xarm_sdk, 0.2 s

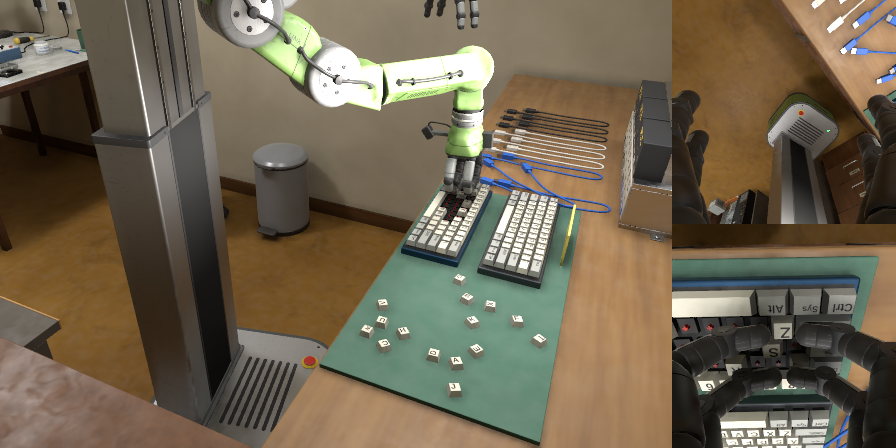R 491 116 837, 7 0 -100, 23 97 1, 17, tips 18 -16 131, 18 16 131, -18 9 131, -18 -10 130. L 424 476 1116, 0 0 -100, 56 -83 0, 126, tips 18 74 147, 18 -74 147, -18 -74 147, -18 74 147. Base. Camera 429 -938 1378, -17 84 -52, 98 20 0
right.set_servo_cartesian([490.8, 115.9, 837.0, 179.3, 4.0, 166.7])
right.set_gripper_position(113)
right.move_thumb(18.4, -16.4, 131.0)
right.move_index(18.4, 16.4, 130.9)
right.move_middle(-18.4, 9.3, 130.6)
right.move_ring(-18.4, -9.9, 130.3)
left.set_servo_cartesian([424.4, 476.2, 1115.5, 179.9, -0.1, 34.4])
left.set_gripper_position(850)
left.move_thumb(18.4, 74.0, 146.6)
left.move_index(18.4, -74.1, 146.5)
left.move_middle(-18.4, -74.1, 146.5)
left.move_ring(-18.4, 74.1, 146.5)
base.move(0.0, 0.0, 0.0)

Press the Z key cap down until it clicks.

right.set_servo_cartesian([490.4, 115.7, 837.0, 179.3, 4.0, 166.7])
right.set_gripper_position(93)
right.move_thumb(18.4, -13.1, 130.5)
right.move_index(18.4, 14.3, 130.4)
right.move_middle(-18.4, 12.0, 130.5)
right.move_ring(-18.4, -12.5, 130.2)
left.set_servo_cartesian([424.4, 476.4, 1115.5, 179.9, -0.1, 34.4])
base.move(-0.2, 0.0, 0.0)
